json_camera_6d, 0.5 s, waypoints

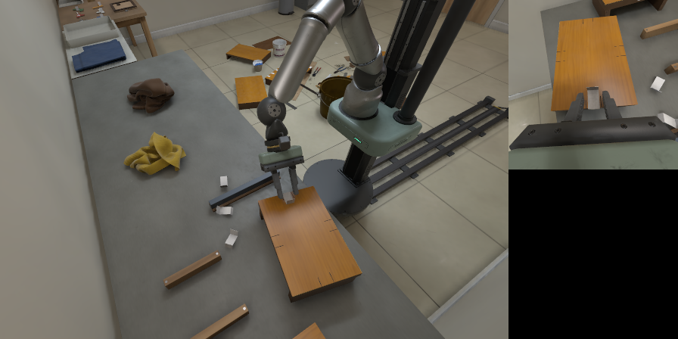R 93 63 704, 21 96 17, -96 24 -15, 34. Base. Camera 1496, -4 -65 -76
{"arm": {"position": [0.093, 0.063, 0.704], "rotation": [0.186, 0.126, -0.974, -0.959, 0.238, -0.153], "gripper": 0.034}, "base": [0.000, 0.000, 0.000]}

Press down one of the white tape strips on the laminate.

{"arm": {"position": [0.093, 0.063, 0.704], "rotation": [0.192, 0.140, -0.971, -0.960, 0.235, -0.155], "gripper": 0.000}, "base": [0.000, 0.000, 0.000]}
